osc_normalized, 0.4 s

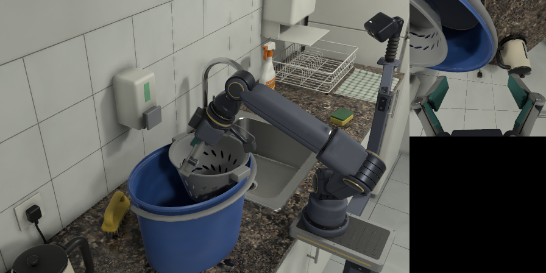R 359 310 1296, 46 16 -87, -36 93 -2, 96. Camera -134 991 1877, 47 -71 -53, -84 -55 -1

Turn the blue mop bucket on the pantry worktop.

[0.013, 0.218, -0.213, 0.013, -0.001, 0.043, -1.00]
